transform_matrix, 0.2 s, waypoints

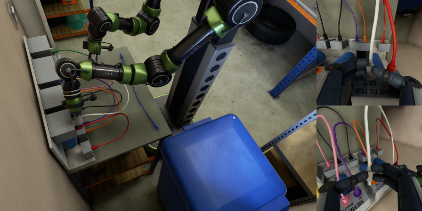R 523 9 285, 30 54 -78, -6 83 55, 4, tips 0 -10 126, 12 11 130, -12 12 131. L 649 185 240, 8 0 -100, 6 100 0, 4, tips 0 12 126, 12 -8 131, -12 -10 132. Base. Camera 640 678 1084, -33 -42 -84, -89 43 14
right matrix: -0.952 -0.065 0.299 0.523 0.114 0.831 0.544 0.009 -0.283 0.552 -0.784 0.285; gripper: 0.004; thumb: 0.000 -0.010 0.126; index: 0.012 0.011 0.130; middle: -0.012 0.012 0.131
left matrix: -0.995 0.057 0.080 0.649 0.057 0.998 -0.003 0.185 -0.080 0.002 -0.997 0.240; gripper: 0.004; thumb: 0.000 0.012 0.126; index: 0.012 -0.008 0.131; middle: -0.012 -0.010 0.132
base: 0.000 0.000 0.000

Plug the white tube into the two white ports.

right matrix: -0.953 -0.063 0.296 0.525 0.114 0.831 0.544 0.009 -0.281 0.553 -0.785 0.284; gripper: 0.000; thumb: 0.000 0.004 0.117; index: 0.012 -0.003 0.121; middle: -0.012 -0.004 0.122
left matrix: -0.994 0.058 0.090 0.658 0.058 0.998 -0.002 0.185 -0.090 0.003 -0.996 0.244; gripper: 0.000; thumb: 0.000 -0.008 0.111; index: 0.012 0.012 0.116; middle: -0.012 0.011 0.116
